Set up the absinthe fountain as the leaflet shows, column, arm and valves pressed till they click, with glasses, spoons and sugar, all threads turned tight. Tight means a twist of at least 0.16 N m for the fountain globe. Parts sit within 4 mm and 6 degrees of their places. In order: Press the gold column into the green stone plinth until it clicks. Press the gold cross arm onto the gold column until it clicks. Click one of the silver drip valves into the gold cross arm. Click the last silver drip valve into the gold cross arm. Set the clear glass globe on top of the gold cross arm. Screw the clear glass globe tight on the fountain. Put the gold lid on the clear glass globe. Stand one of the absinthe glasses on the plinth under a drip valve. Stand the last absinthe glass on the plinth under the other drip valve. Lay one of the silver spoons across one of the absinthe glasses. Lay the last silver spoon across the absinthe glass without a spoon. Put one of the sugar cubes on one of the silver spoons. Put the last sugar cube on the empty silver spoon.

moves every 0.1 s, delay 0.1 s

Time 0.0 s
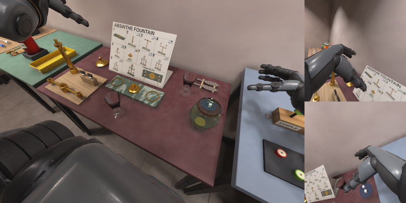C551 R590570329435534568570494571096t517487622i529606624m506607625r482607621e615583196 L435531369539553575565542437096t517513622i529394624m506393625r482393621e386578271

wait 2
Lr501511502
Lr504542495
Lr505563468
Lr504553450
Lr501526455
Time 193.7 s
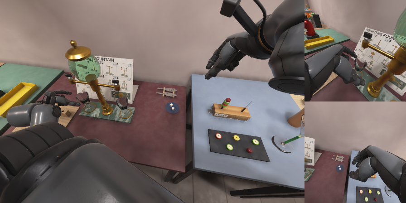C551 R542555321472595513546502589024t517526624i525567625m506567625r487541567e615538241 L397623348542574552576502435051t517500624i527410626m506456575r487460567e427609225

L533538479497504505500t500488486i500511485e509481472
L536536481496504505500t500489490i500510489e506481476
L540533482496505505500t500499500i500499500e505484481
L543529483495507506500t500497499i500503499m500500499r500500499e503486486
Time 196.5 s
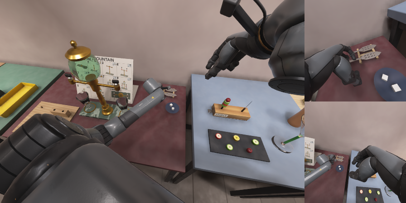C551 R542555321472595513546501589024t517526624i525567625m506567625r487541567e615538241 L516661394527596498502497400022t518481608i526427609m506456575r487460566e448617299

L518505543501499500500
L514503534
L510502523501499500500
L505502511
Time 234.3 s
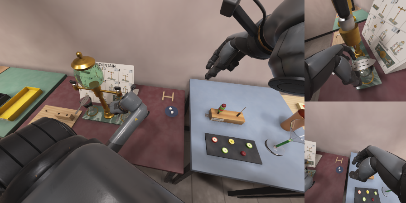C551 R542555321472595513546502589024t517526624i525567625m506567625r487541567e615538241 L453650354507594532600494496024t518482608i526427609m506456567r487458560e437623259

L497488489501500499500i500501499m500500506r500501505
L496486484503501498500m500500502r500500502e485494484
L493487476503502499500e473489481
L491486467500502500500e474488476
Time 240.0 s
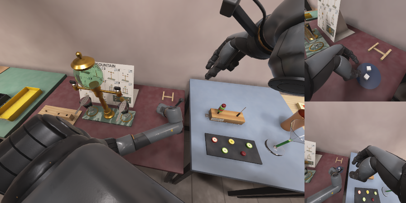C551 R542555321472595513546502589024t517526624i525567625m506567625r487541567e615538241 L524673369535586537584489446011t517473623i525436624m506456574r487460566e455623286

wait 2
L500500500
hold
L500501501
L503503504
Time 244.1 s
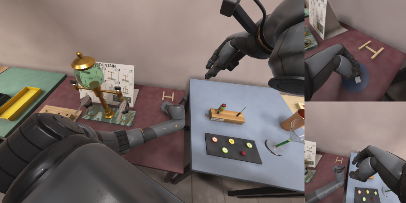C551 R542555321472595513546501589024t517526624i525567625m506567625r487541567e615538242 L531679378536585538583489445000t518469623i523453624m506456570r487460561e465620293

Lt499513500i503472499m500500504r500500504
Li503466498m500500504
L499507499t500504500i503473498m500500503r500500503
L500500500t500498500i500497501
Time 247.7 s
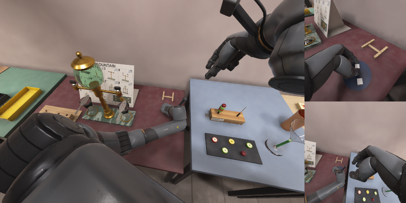C551 R542555321472595513546502589024t517526624i525567625m506567625r487541567e615538241 L530681376534586538586489450004t517468624i525440626m506456575r487460567e467620292

Lt501496499i500505498m500500499r500500499
Lt501493497i499508496m500500497r500500497
Lt501492497i499507497
Lt501490497i499509497m500500497r500500497
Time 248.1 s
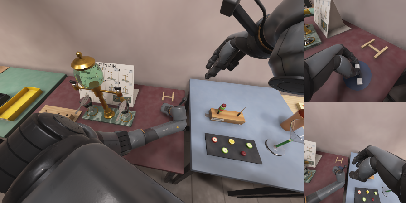C551 R542555321472595513546502589024t517526624i525567625m506567625r487541567e615538241 L530681376534586538586489450002t516468624i525442625m506456573r487460565e467620292

Lm500500497r500500497
Lt502491498m500500497r500500497
hold
Lm500500497r500500497
L501500500
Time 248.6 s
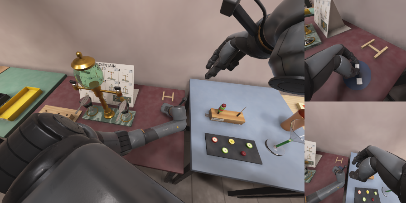C551 R542555321472595513546502589024t517526624i525567625m506567625r487541567e615538241 L530681376534586538586489450002t516467623i525442625m506456569r487460561e467620292

L501500501
Lm500500497r500499499
hold
hold
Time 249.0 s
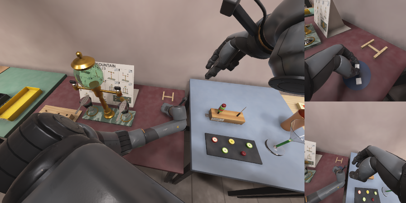C551 R542555321472595513546502589024t517526624i525567625m506567625r487541567e615538241 L531681376534586538586489450002t516467624i525442625m506456567r487459559e467620292

L500494500
L499488499
L494485496500499500500
L486484493501497499500
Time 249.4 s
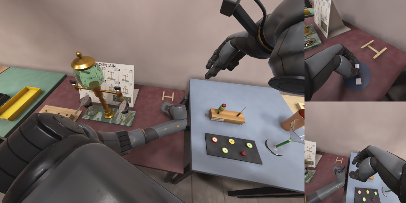C551 R542555321472595513546502589024t517526624i525567625m506567625r487541567e615538241 L530679376534586538586489450002t516467624i525442625m506456565r487459559e466620292

L475479487501495499500
L465473481501494500500e469507482
L459470478501493500500
L457470477501492500500
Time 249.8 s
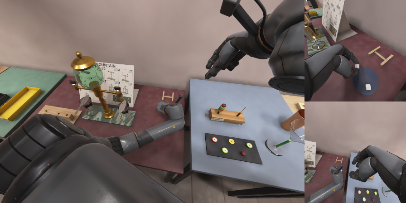C551 R542555321471595513546502589024t517526624i525567625m506567625r487541567e615538241 L520669371532585541589489456002t516467624i525442625m506456565r487459559e457623286

L457470478501492500500
L458470478501491500500
L457471479500491500500e475499478
L455472479500490500500e475497479
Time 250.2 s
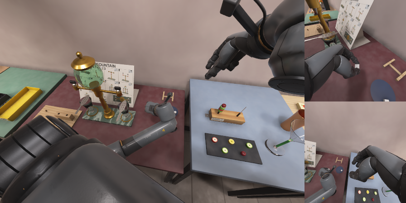C551 R542555321472595513546502589024t517526624i525567625m506567625r487541567e615538241 L502656361527584546593489466002t516467624i525442625m506456565r487459559e444624275

L454474481500489500500e478497479
L452477483500488500500e483497477
L450481487499487500500e494499472
L449486493498486501500e499499475
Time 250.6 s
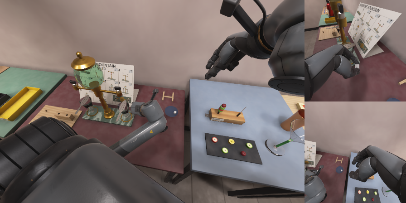C551 R542555321472595513546502589024t517526624i525567625m506567625r487541567e615538241 L482645353520584550597488481002t516467624i525442625m506456565r487459559e435623266

L450495504498484501500t503491498r500499499e500499490
L454502514498484501500e500500503
L466505517499487501500
L480504515499491501500
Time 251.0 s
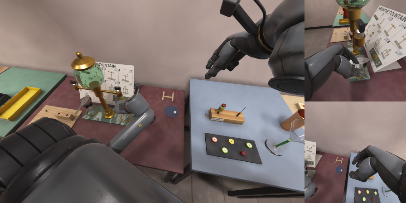C551 R542555321472595513546501589024t517526624i525567625m506567625r487541567e615538242 L460642355509586551599489503002t516467624i525442625m506456565r487458558e434623260

L492502509
hold
hold
L500500500
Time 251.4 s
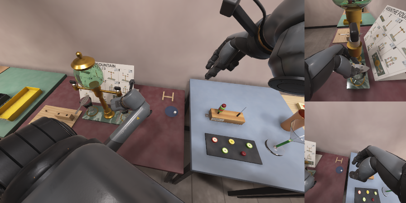C551 R542555321472595513546502589024t517526624i525567625m506567625r487541567e615538241 L455643358504586550599489511002t516467624i525441625m506456565r487458558e435623263

hold
hold
L500502500500498501500
L500505499500497502500
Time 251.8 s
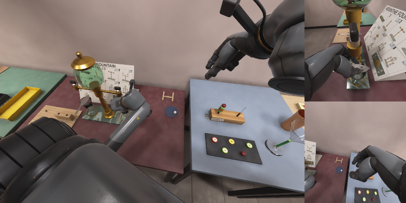C551 R542555321472595513546502589024t517526624i525567625m506567625r487541567e615538241 L455643358504586551599490511002t516467624i525441625m506456565r487458558e435623263

L500506499
L500504500500499500500
L500503500
L500502500
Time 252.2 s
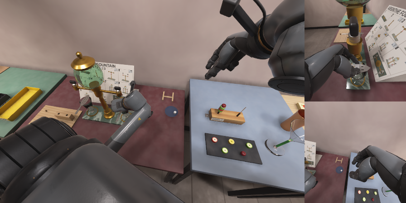C551 R542555321472595513546502589024t517526624i525567625m506567625r487541567e615538241 L455645358501586551599491514002t516467624i525441625m506456565r487458558e436623263

L500502499
Lt502493498i499507498
L500500500t501498499i500502499
Lt500501500i500499500
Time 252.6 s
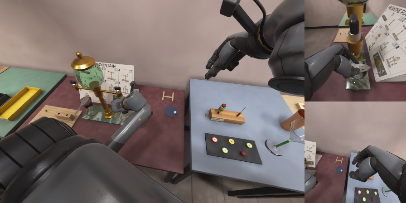C551 R542555321472595513546502589024t517526624i525567625m506567625r487541567e615538241 L455646358501586551599491514002t516467624i525441625m506456565r487458558e436623263

Lt500501500i500499500
Lt500502500i500498500
Lt500502500i500498500
Lt500504500i500495500m500500502r500501501
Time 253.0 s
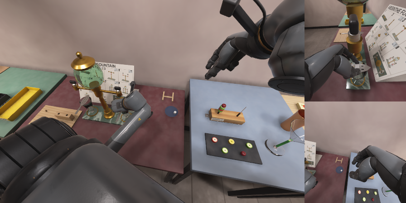C551 R542555321472595513546502589024t517526624i525567625m506567625r487541567e615538241 L455646358501586551599491514005t516469624i525439625m506456565r487458558e437623263

Lt500503500i500496500m500501505r500501505
Li500498500m500500506r500502506
Lt501500500m500500506r500501506
Lm500500505r500501504
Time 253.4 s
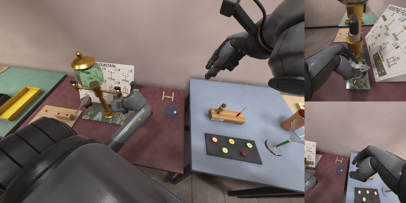C551 R542555321472595513546502589024t517526624i525567625m506567625r487541567e615538241 L455646358501586551599491514010t516472624i525435625m506457570r487459563e437623263

L500499500m500500504r500500503
L500498500
L500498500
L500498500
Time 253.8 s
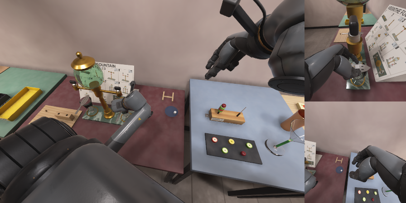C551 R542555321472595513546502589024t517526624i525567625m506567625r487541567e615538241 L455645358501586551599491514009t517472624i525436625m506456574r487460566e437623263

hold
hold
hold
L500495494t500503500i500497500
L501491487500502500500
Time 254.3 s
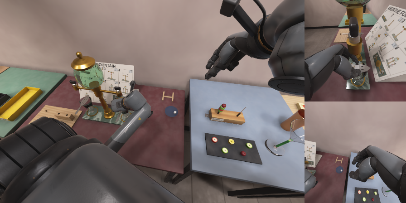C551 R542555321472595513546502589024t517526624i525567625m506567625r487541567e615538241 L455645358501586551599491514009t517472624i525436625m506456575r487460566e437623263

L503491484500508500500
L504493485500514500500e478492484
L507495488500518501500
L509497491500519500500
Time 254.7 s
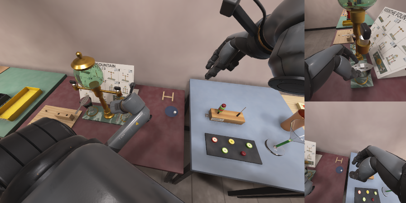C551 R542555321472595513546502589024t517526624i525567625m506567625r487541567e615538241 L456641353507586550600491503014t517475624i525433625m506456575r487460566e431622258

L512500493499518500500
L514501495499518500500
L516503497500518500500
L518505498500518500500e482490498
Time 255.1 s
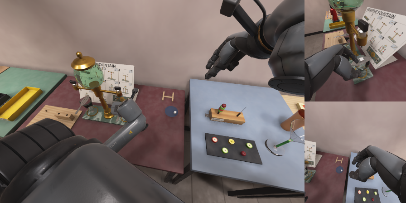C551 R542555321472595513546502589024t517526624i525567625m506567625r487541567e615538241 L461641349519587546597491475014t517475624i525433625m506456575r487460566e423618253

L520506500500518500500e483491503
L522507503500519499500e486494506
L524509505500519499500e490496509
L526510507500518500500e493497512
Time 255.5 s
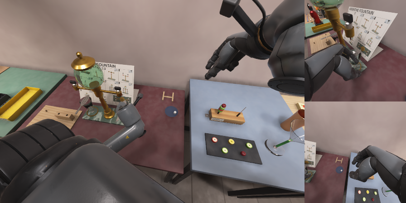C551 R542555321472595513546502589024t517526624i525567625m506567625r487541567e615538241 L470643349531587539586491450014t517475624i525433625m506456575r487460566e417614254

L528511509500518500500e496498516
L529513510500518500500e497500519
L530515512500518499500e499501522
L531515513500518499500
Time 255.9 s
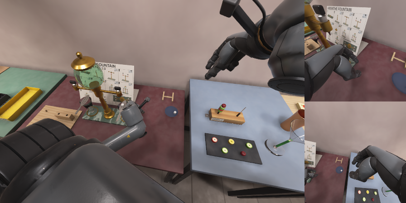C551 R542555321472595513546502589024t517526624i525567625m506567625r487541567e615538241 L482649353540587529570491429014t517475624i525433625m506456575r487460566e415614261

L531515515500519500500
L532516515499519500500
L531516516499518499500
L530516517500518499500e505498530
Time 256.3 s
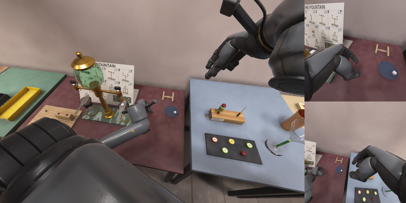C551 R542555321472595513546501589024t517526624i525567625m506567625r487541567e615538241 L496655358547587516547490413014t517475624i525433625m506456575r487460566e416614272

L528515517500518499500e505496531
L526514516500518499500e506495530
L525513515500518499500
L524513514499518500500
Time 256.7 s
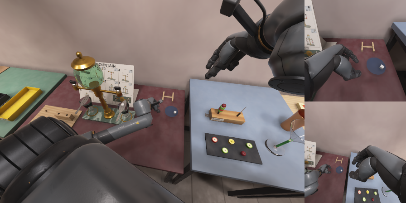C551 R542555321472595513546501589024t517526624i525567625m506567625r487541567e615538241 L509662365551586502522489403014t517475624i525433625m506456575r487460566e419613284

L522512514499518500500
L521511514500519499500
L520510513500519499500
L519510512500518500500
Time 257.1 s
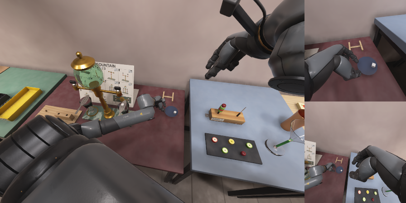C551 R542555321472595513546501589024t517526624i525567625m506567625r487541567e615538241 L519668370550586487495488401014t517475624i525433625m506456575r487460566e423610297

L519509512500518500500
L518509512500518500500
L514507511500515500500
L511505508500511500500
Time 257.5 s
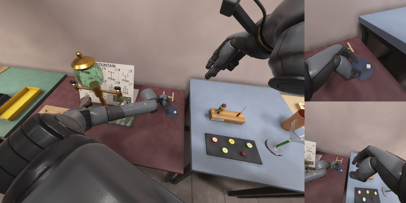C551 R542555321472595513546501589024t517526624i525567625m506567625r487541567e615538241 L528672375545586474468488406014t517475624i525433625m506456575r487460566e429603311

L506502504
L502500501500502499500
hold
L499500500500500500500
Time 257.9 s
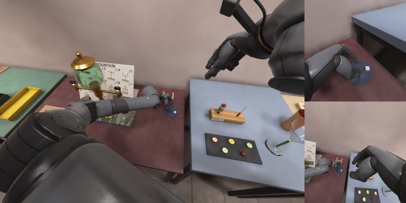C551 R542555321472595513546502589024t517526624i525567625m506567625r487541567e615538241 L531673376543585469458489410014t517475624i525433625m506456575r487460566e433600317

hold
hold
L504503497
L509507494500501500500
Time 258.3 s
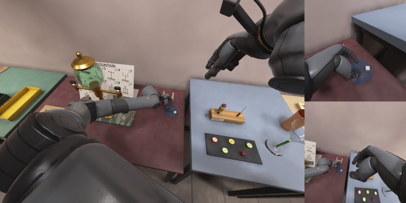C551 R542555321472595513546502589024t517526624i525567625m506567625r487541567e615538241 L531673377543585469458489410014t517475624i525433625m506456575r487460566e433600317

L514512490500502500500e512505500
L517515489500502500500
L515514490
L511510492500501500500
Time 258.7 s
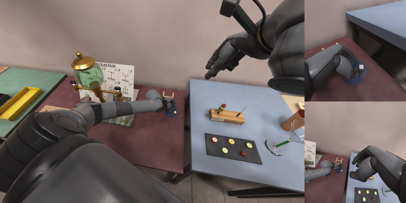C551 R542555321472595513546502589024t517526624i525567625m506567625r487541567e615538241 L537679372542585468456488411014t517475624i525433625m506456575r487460566e437602316

L505504496
L501501499
hold
Lt500494500i499507500
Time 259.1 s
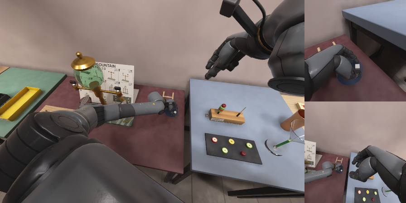C551 R542555321472595513546502589024t517526624i525567625m506567625r487541567e615538241 L539681371542585468455488411014t517475624i525433625m506456575r487460566e440604315

hold
Lt500494500i499507500
Lt500495500i499508499
Lt500495500i499507500
